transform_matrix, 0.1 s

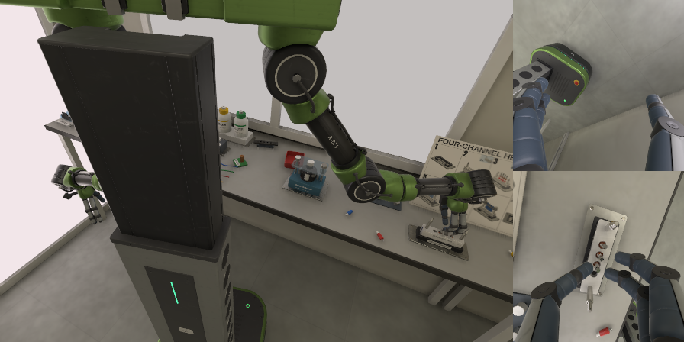R 257 -821 944, -8 -21 -97, -99 -11 10, 21, tips 0 -16 145, 12 30 146, -12 15 146. L 195 548 765, -4 -24 -97, 87 47 -15, 126, tips 0 75 145, 12 -74 147, -12 -74 147. Base. Camera -487 -251 1663, 77 13 -63, 19 -98 4
right matrix: 0.131 -0.988 -0.079 0.257 -0.971 -0.112 -0.212 -0.821 0.201 0.104 -0.974 0.944; gripper: 0.021; thumb: 0.000 -0.016 0.145; index: 0.012 0.030 0.146; middle: -0.012 0.015 0.146
left matrix: -0.496 0.867 -0.038 0.195 0.847 0.474 -0.240 0.548 -0.190 -0.151 -0.970 0.765; gripper: 0.126; thumb: 0.000 0.075 0.145; index: 0.012 -0.074 0.147; middle: -0.012 -0.074 0.147
base: 0.000 0.000 0.000

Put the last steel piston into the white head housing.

right matrix: 0.159 -0.984 -0.084 0.272 -0.959 -0.134 -0.250 -0.811 0.234 0.120 -0.965 0.983
left matrix: -0.496 0.867 -0.038 0.195 0.847 0.474 -0.241 0.548 -0.191 -0.152 -0.970 0.765
